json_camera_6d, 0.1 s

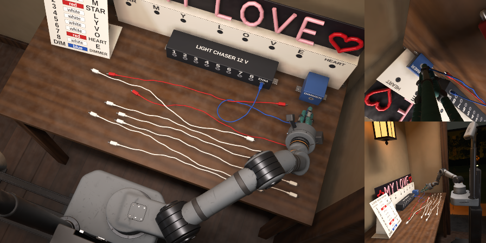R 473 -32 1573, 37 -55 75, -20 74 64, 16. Base. Camera 1522, -1 -36 -93
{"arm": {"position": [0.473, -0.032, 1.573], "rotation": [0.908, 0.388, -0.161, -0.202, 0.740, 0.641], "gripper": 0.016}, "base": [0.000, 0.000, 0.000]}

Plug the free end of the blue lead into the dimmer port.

{"arm": {"position": [0.477, -0.041, 1.582], "rotation": [0.931, 0.332, -0.149, -0.166, 0.752, 0.638], "gripper": 0.009}, "base": [0.000, 0.000, 0.000]}
